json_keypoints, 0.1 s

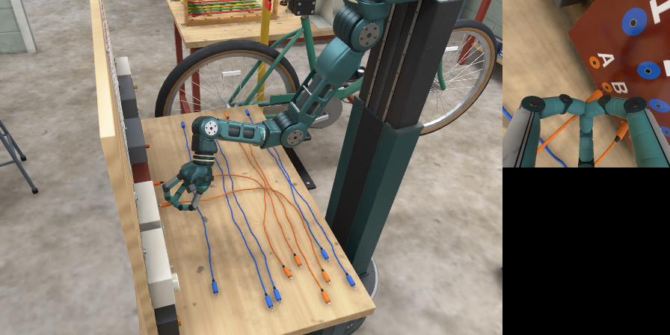R 629 26 59, 64 -5 -77, 31 -89 32, 1, tips 0 -9 137, 5 3 135, -9 5 137. Base. Camera 796 858 938, -33 -67 -66, -91 41 5
{"arm": {"points": [552.3, 31.7, 151.5, 626.0, 34.8, 56.2, 632.4, 16.4, 62.8], "thumb": [0.0, -9.3, 137.1], "index": [5.2, 3.0, 135.3], "middle": [-9.1, 5.3, 137.4]}, "base": [0.0, 0.0, 0.000]}

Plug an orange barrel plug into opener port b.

{"arm": {"points": [556.1, 33.3, 155.4, 629.8, 34.8, 60.2, 635.8, 16.9, 66.6], "thumb": [0.0, -0.3, 131.0], "index": [-1.9, -1.0, 129.3], "middle": [0.9, -0.8, 129.4]}, "base": [-0.1, 0.0, 0.000]}
